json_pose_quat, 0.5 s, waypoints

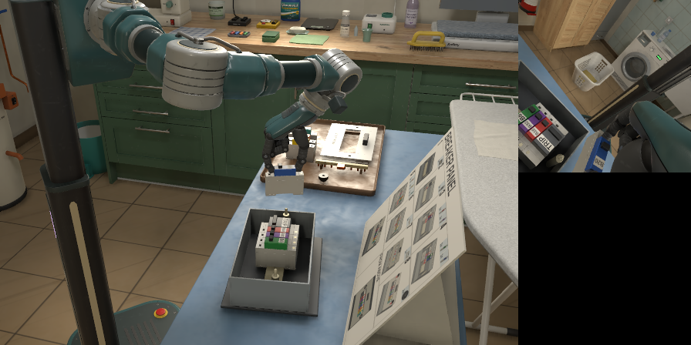R 292 -434 176, 0 1 -100, -92 40 0, 26, tips 14 18 125, 15 72 125, 7 45 63, -10 43 56, -22 42 51. Base. Camera -200 -1265 695, 41 78 -48, 88 -47 -1
{"arm": {"position": [0.292, -0.434, 0.176], "rotation": [0.004, -0.547, 0.837, 0.001], "gripper": 0.026, "thumb": [0.014, 0.018, 0.125], "index": [0.015, 0.072, 0.125], "middle": [0.007, 0.045, 0.063], "ring": [-0.010, 0.043, 0.056], "little": [-0.022, 0.042, 0.051]}, "base": [0.000, 0.000, 0.000]}

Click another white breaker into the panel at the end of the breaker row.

{"arm": {"position": [0.201, -0.552, 0.163], "rotation": [0.003, -0.456, 0.890, -0.001], "gripper": 0.010, "thumb": [0.015, 0.036, 0.121], "index": [0.017, 0.054, 0.121], "ring": [-0.011, 0.043, 0.056]}}
